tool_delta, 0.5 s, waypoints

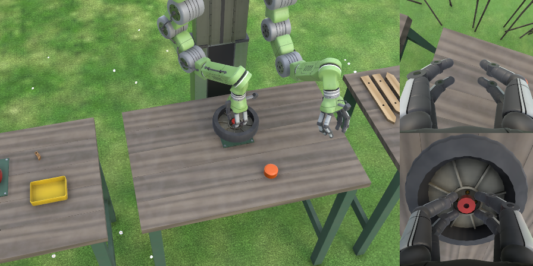R 151 1504 1300, 0 100 0, 38 0 -92, 28, tips 18 -22 147, 18 22 147, -18 22 147, -18 -22 146. L 527 1406 1158, 18 88 -43, -88 -5 -48, 45, tips 18 30 146, 18 -30 146, -18 -30 146, -18 30 147. Base. Camera 1593, 0 77 63, 100 0 0

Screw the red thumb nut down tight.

R500500503500500389486t500508500i500493500m500493500r500506500 L500500501500500500501t500500500i500501500m500500500r500500500 B500500500
